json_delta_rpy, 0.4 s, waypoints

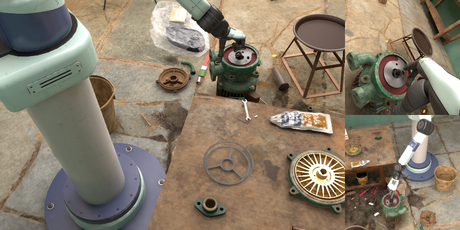R 656 70 351, 1 -12 -99, 99 11 0, 81, tips 15 -12 123, 18 106 124, 3 61 110, -10 40 66, -21 39 60. Camera -54 -648 1187, 32 55 -77, 82 -57 -6

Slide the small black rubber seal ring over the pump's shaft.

{"arm": {"position": {"x": 0.0, "y": 0.0, "z": -0.1}, "grip": 0.75, "thumb": {"thumb_x": 0.1, "thumb_y": 0.7, "thumb_z": 0.3}, "index": {"index_x": -2.6, "index_y": 0.0, "index_z": 0.1}, "middle": {"middle_x": 2.6, "middle_y": -17.6, "middle_z": -33.8}, "ring": {"ring_x": -0.1, "ring_y": 0.5, "ring_z": -0.6}, "little": {"little_x": 0.2, "little_y": 0.1, "little_z": 0.0}}}
